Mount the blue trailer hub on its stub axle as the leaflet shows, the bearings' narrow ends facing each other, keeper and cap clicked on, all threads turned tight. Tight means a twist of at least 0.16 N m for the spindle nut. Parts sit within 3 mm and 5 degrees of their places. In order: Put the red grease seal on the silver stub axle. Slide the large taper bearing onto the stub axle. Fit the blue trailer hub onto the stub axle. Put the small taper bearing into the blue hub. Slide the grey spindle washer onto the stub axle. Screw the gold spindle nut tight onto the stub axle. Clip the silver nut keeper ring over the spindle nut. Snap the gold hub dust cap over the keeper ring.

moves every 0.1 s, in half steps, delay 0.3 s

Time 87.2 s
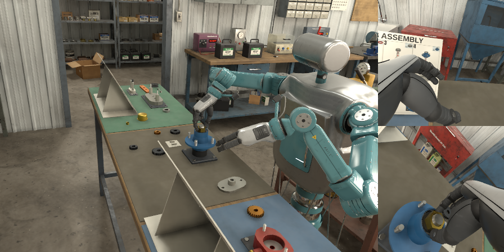C524 R523631545500600500412500453021t508522624i518570626m506545563e545599629 L541607464453564560579500562070t515496625i521410626m504410625e632628429

Rt502501500i499499500m500500504
hold
hold
R500472502t501498500i500502500
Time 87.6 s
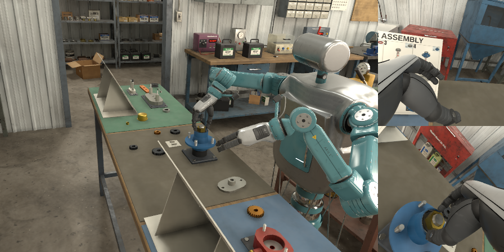C524 R523631545500600500412500453027t514518625i516576626m506543572e545599629 L541607464453564560579500562070t515496625i521410626m504410625e632628429

R498444509500504498500
R493438530495514497500t500493500i499506500
R486452555491526496500i500505500
R483470570487534497500t500496500i500504500
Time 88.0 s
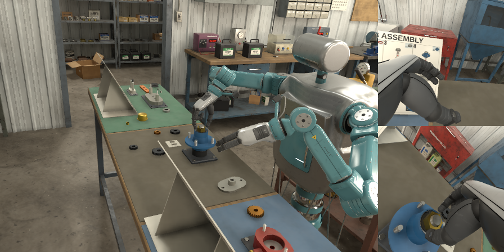C524 R523627546500600500412500453027t515517625i515576626m506543574e545598629 L541607464453564560579500562070t515496625i521410626m504410625e632628429

R482484574487536495500
R482494576487536495500
R482498576485536497500e537502565
R485504577485536499500
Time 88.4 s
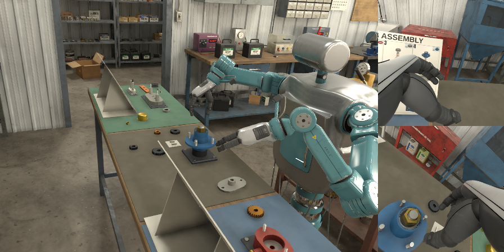C524 R520619557502600492404500471035t515512625i515582626m506543574e547594635 L541607464453564560579500562070t515496625i521410626m504410625e632628429

R485506577485536499500
R484510575486536501500
R484512573486536501500
R484516575486536501500
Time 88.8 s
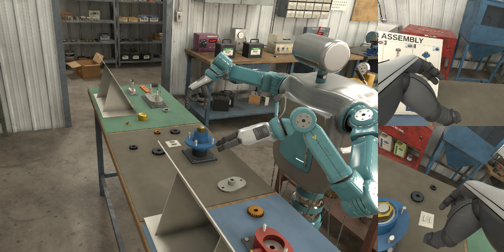C524 R517619572501598481400500496036t515512625i515582626m506543574e555595649 L541607464453564560579500562070t515496625i521410626m504410625e632628429

R484516575486536503500
R486516575487536505500
R486518573487536505500
R486518573487534505500
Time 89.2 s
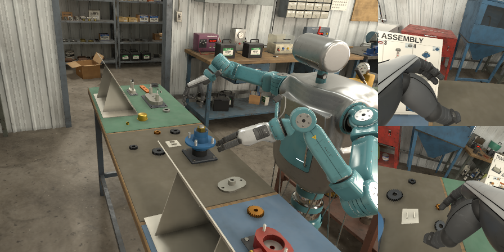C524 R513621587494596471403500522036t515512625i515582626m506543574e565597660 L541607464453564560579500562070t515496625i521410626m504410625e632628429

R486518575487536507500
R486518575487536507500
R488520573490536509500
R488520573490536509500
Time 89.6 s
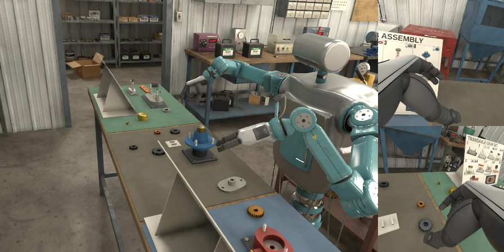C524 R510625603482592465411500546036t515512625i515582626m506543574e576597669 L541607464453564560579500562070t515496625i521410626m504410625e632628429

R488520573490536510500
R486518573490536510500
R485518571491536512500
R487522571491536512500
